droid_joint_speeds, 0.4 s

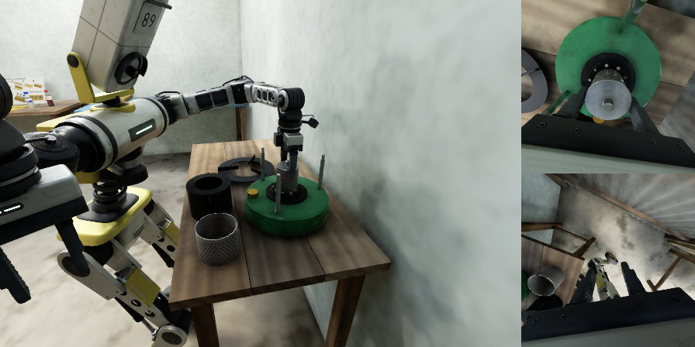R joints 57 114 -31 126 -62 104 57, 229 -410 1056, 0 0 -100, -57 -82 0, 45. L joints 102 26 -95 82 -79 91 -105, 499 110 966, 0 0 -100, 34 -94 0, 72. Torso joints 356. Base. Camera 504 -573 1290, -12 88 -45, 99 13 -1

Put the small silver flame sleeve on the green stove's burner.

[0.00, 0.00, 0.00, 0.00, 0.00, 0.00, 0.00, 0.59, 0.00, 0.00, 0.00, 0.01, -0.01, 0.00, 0.03, 0.23, 0.000, 0.000, 0.000, 0.000]
